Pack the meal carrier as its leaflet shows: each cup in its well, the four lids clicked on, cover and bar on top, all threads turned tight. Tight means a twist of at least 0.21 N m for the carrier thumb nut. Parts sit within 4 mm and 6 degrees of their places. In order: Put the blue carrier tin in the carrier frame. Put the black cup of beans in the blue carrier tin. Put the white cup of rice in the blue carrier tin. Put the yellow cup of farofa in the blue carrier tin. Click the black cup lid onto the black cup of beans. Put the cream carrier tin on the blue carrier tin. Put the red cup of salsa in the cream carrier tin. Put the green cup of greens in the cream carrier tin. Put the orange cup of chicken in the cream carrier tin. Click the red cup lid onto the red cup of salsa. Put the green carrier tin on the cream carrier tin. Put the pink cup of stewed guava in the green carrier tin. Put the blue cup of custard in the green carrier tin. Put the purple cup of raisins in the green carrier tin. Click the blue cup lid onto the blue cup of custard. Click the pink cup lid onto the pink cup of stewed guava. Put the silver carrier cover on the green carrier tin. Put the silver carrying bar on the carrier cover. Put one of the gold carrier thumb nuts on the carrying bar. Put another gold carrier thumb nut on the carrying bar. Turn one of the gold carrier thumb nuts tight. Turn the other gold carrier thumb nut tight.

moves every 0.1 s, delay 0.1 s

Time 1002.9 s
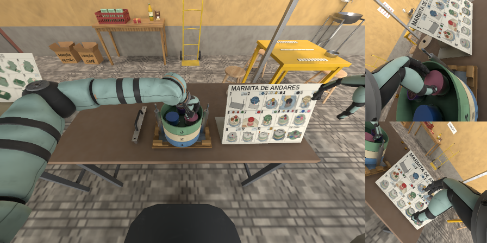C551 R601565315500600500483500599064t513501604i518578605m504577605e629534224 L508602342501600501436501423035t513485604i518437605m504437605e420553307 E500543

L502499498
L502498498
L501498498
L499498498
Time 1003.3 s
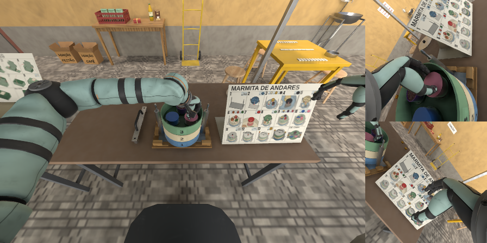C551 R601565315500600500483500599064t513501604i518578605m504577605e629534224 L509602342501600501436501423035t513485604i518437605m504437605e421553307 E500543

L497497499
L496498500
L496501500
L497503500
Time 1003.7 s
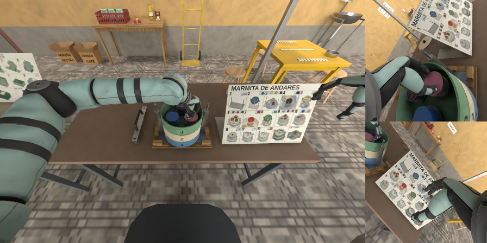C551 R601565315500600500483500599064t513501604i518578605m504577605e629534224 L508602342501600501436501423035t513485604i518437605m504437605e420553307 E500543

L499504499
L499505499t499499500
L499506499m500500501
Li499500501
